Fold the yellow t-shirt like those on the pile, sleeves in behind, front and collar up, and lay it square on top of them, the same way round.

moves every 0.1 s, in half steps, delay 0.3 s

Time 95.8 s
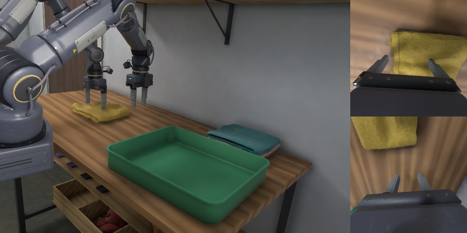C518 R469579530499600500561501580049e457487460 L416591559502600499576498435110e372471533

R496500501501500504497 L500484500500512500493
R496498501501500504497 L500486503498520501500
R495498504 L501488504498528501493
R494500505500500503500 L502490509497532502500
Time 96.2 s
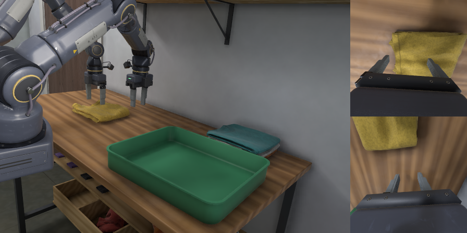C518 R468579530496600500560502580049e458487460 L416586559502600499571498430099e370470532

R492500503501500504500 L504490512497534502492
R494500502 L504492515497534502500
R495500504500500503500 L505492516498534501493
R494500505501500504500 L504492519498534501500
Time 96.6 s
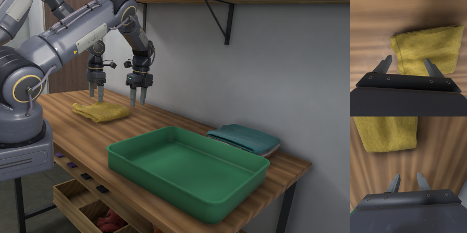C518 R467579531494600500560504580046e458489461 L417584561500600497555498416084e368471534

R492500506501500504500 L506492521496536501492
R492500509500500507500 L506494521496536501500
R487500512500500507500 L506496518497536502493
R485502514500500507500 L506496515498534501500
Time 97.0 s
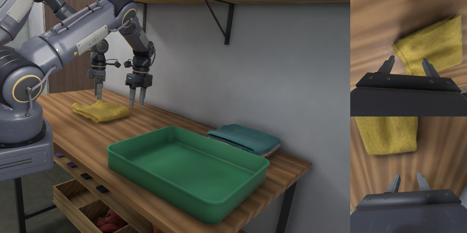C518 R466580532491600500560505580046e458490461 L418582565498600496532496405069e367473538

R485502516502500506500 L505496514498534501496
R483504518500502507500 L504498512497534500500
R482504519 L505500506496532498500
R481502522501500504500 L505498506495532496500
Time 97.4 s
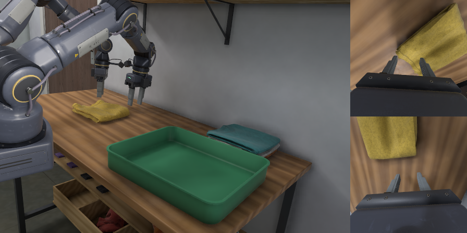C518 R463580536486599500560508580046e459493464 L419582570496600494506494400057e368477541

R480502523502500506500 L504500505495530496495
R480502523500500507500 L505500504495530496500
R480504523499500506500 L504502502495528496500
R481504522501500504500 L505502504495526496500
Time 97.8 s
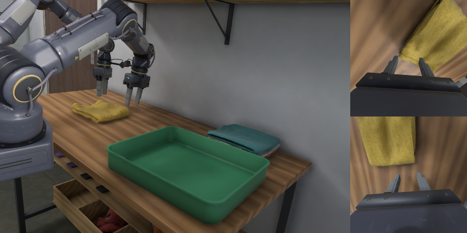C518 R460581541482598501560511579046e457497468 L420582572495600492481491402052e367479544

R481502522501500504500 L504502502495524496496
R482502519501500504500 L501502502496524498500
R482502519501502504500 L501502502496522498500
R483502518501502504500 L503502500496520498500
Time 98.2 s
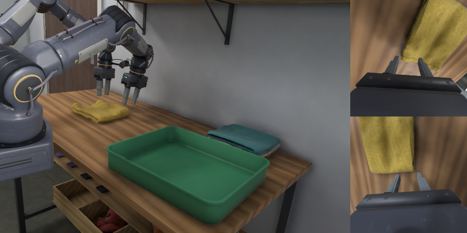C518 R456582546478597501560513579046e455502472 L422583573496599488461487409048e367482546

R485502516501500504500 L503502500498518497497
R487502512 L502502499499516498500
R490500510501500502500 L502502499499512498500
R494500505
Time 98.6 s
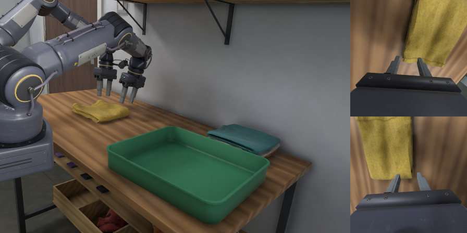C518 R452583551474597501560515579046e453507476 L422583574495599486447485417045e367485548

L500500497500502500500
hold
R500498497
hold
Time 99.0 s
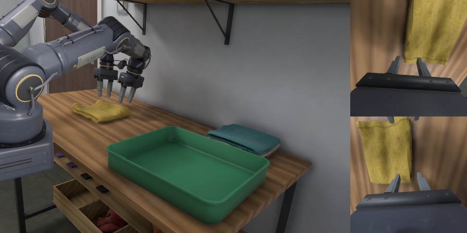C518 R450583553473596501559516579046e451509477 L422584574495599485441485421045e367485548

hold
R498502494 L499502496
R497506490 L502506493
R496510488 L501510492497500500500
R496514488501500502500 L501512492
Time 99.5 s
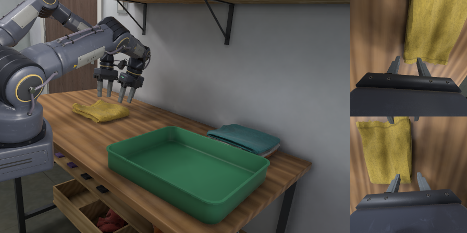C518 R450584553473596501559516579046e451508477 L422584574495599485441485421045e367485548

R496516491 L500516493
R495518494 L500520493
R496522495 L498522494
R498524494 L498522497
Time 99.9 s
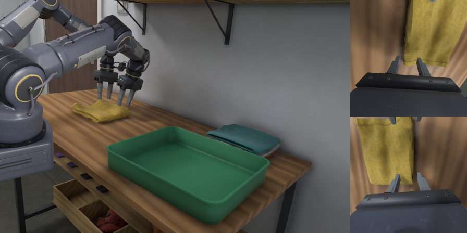C518 R449587551472596501559516579046e453508476 L423587573495599484441484421045e368487549

R499522496 L498520497
R499520496 L498518497
R499516496 L500514497
R499514496 L500512497
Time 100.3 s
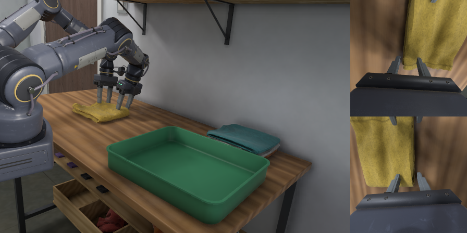C518 R449592551472596501559516579046e453510476 L422593572495599484441484421045e369489550

hold
hold
R499498498
hold
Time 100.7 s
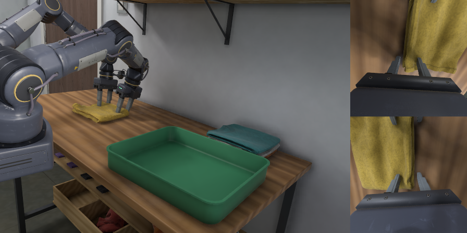C518 R449595550472596501559516579046e454511476 L422595572495599484441484421045e370491551

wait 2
L500500497
R500502497 L500502497
R500504497 L499504498
R500504497 L499506498
R500504497 L499506498
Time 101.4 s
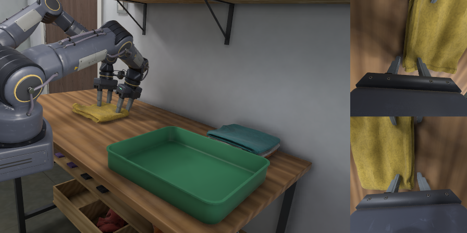C518 R448595550472596501559516579046e454511477 L423596572495599484441484421045e370491551

R500504497 L500506497
R500504497
R499504498 L500506497500502500500
R498506497500500500495 L500506497500502500496
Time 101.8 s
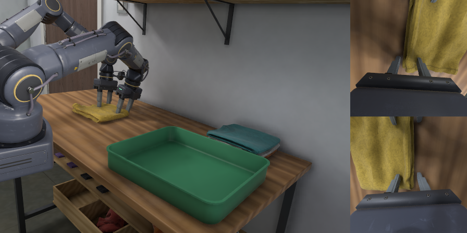C518 R449596550472596501559516579046e454512477 L422596572495599484441484421045e370491551

L499506496
R496506495500500500491 L498506494500500500493
R494506492 L497504492
R494504492500500500491 L496504491498500501488
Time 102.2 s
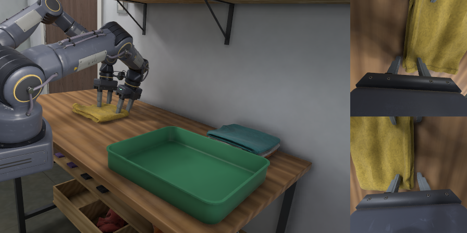C518 R449596550472596502560516579046e454512477 L422596572495599484440485421045e370491551

R497504492 L495504494
R497506492500500500495 L496504495500500500495
L495504494
R498504494502500499496 L496506495502500499496
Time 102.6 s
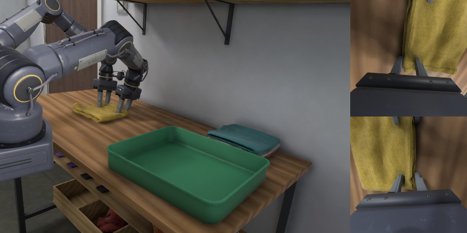C518 R448596550472596502560516579033e454511476 L422596571494599484441484421033e370491551

R495504494 L495506494
R497506492500500500495 L495506494502500499495
R497506492 L495504494
R495506494499500498495 L495506494500500500495
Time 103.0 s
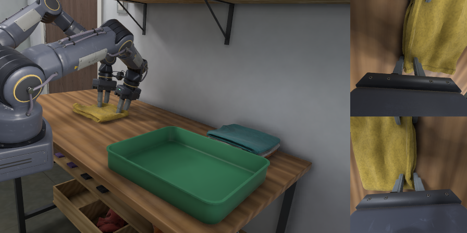C518 R447596549472596502560516579026e454510475 L421596571495599484440484421025e369490551

R494506492 L495506494
R497506492502500499495 L495506494500500500495
R496506491 L495504494
R495506494500498500494 L495506494501500502494
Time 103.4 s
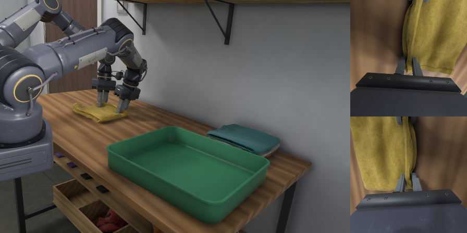C518 R447596548473596501560516578018e454509475 L421596570495599484440484421018e369490551

R495506494
R498506494500500500496 L496506495500500500494
R498506494 L496506495500500500494
hold
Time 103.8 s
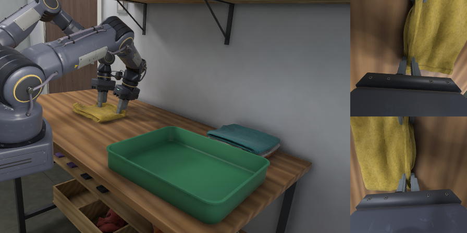C518 R446596548472596502559516579010e455508475 L421596569495599484441484421011e369489551

hold
hold
L496504495
R499506496
L496506495
R498506494
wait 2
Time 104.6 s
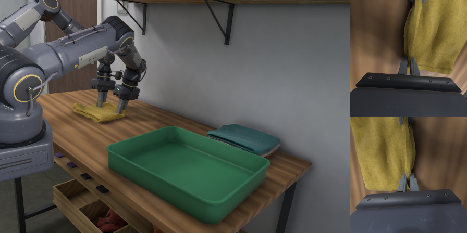C518 R446595547472596502560515579008e455508474 L420596569495599484441484421007e368489550

L496506498
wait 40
R499500496496498498500 L496500495501502502500
R499492496 L496494495
R498486494 L495486496
R498480494 L496480495
R497474492502500499500 L496474495503500500500
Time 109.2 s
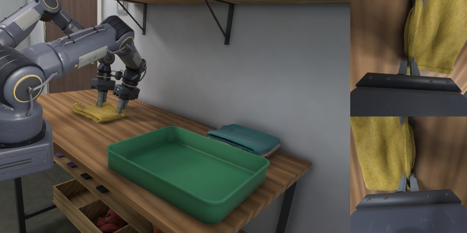C518 R446595547473596501559516579007e454508475 L420595569495599484440484422007e368489550

R497472492503500498500 L496472495
R498470494 L496470495503500498500
R496470495503500498500 L497470492
R495470494503500498500 L496470491503500498500
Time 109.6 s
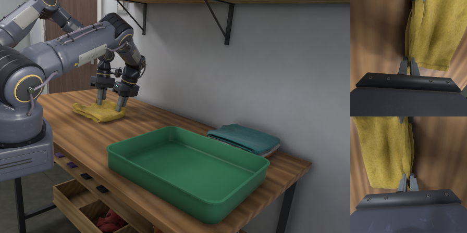C518 R446591547473596501559515579007e454503473 L420591569494599485440485421007e367485548

R494472489505500496500 L496472491505500496500
R494476489505500496500 L496474491506500495500
R494476489505500496500 L493478490505500496500
R494480492505500496500 L494482492505500496500
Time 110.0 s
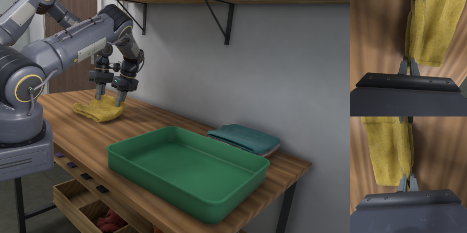C518 R445585546475597503560512579007e454498470 L419585567496599487440488421007e363480546

R495486494 L495484494
R498492494 L498490494
R499496496
hold
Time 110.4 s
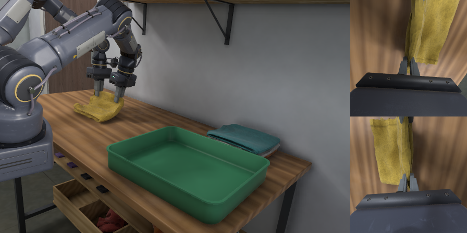C518 R444580544478597507560508580007e454493467 L418581566499600491439492421007e360476543

L499498498502500499500
hold
hold
R500500497502500499500
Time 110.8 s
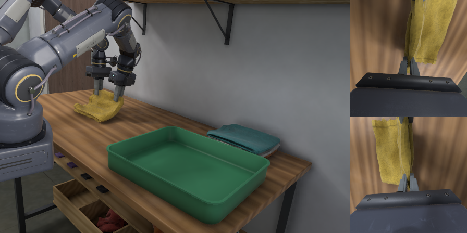C518 R444580544478597507560508580007e454492467 L418580566499600491439492421007e360476543

hold
hold
hold
hold
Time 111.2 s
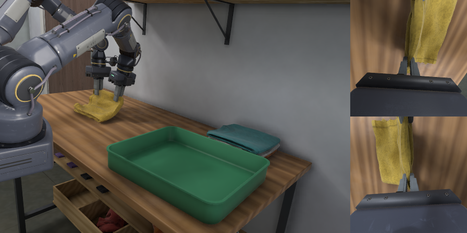C518 R444580544478597507560507580007e454492467 L418580566500600491439493421007e360476543

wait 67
R499496496
R496488495503500498500 L498490494503498500500
R495480494505500496500 L498480491506498498500
R493474490506500495500 L496472488506500495500
R493472488506500495500 L493472488506500495500
R493470488509500496500 L492470489506500495500
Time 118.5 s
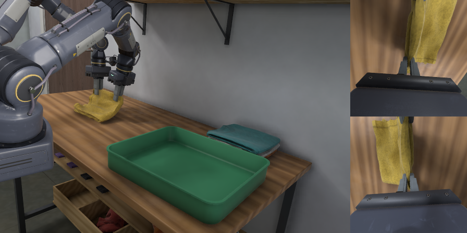C518 R443578544480597509560505580007e453490466 L417579565500600493440495420007e359474541

R493466488508500494500 L493466488508500494500
R495464486510500493500 L495464486510500493500
R495464486511500492500 L495464486511500492500
R496462485511500492500 L496462488513502490500
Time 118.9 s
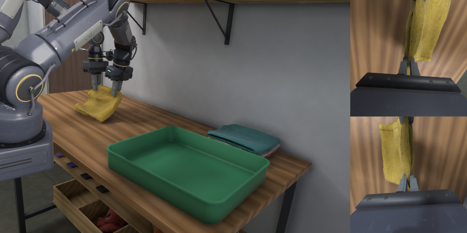C518 R442572541483598515560498580007e452483461 L416572563505600498440501420007e354469537

R498462487513500490500 L499460488513502490500
R502464489514500489500 L502462489513500490500
R504464489514502489500 L506464491514500489500
R507462490516502488500 L507464490516500488500
